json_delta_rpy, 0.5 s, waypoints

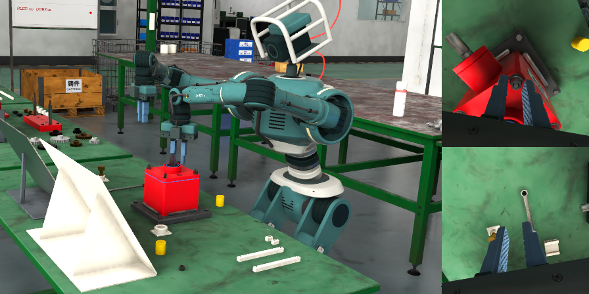R 432 -311 244, 0 1 -100, 0 100 1, 20. L 436 -51 156, 0 0 -100, -65 76 0, 20. Base. Camera 1423 1581 654, -56 -80 -23, -82 56 6

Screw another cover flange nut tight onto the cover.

{"right": {"position": {"x": -0.2, "y": -0.1, "z": -0.2}}, "left": {"position": {"x": -0.4, "y": 0.3, "z": -0.3}, "rotation": {"roll": 0.1, "pitch": 0.1, "yaw": 18.3}}, "base": {"forward": 0.0, "left": -0.2, "turn_left": 0.0}}
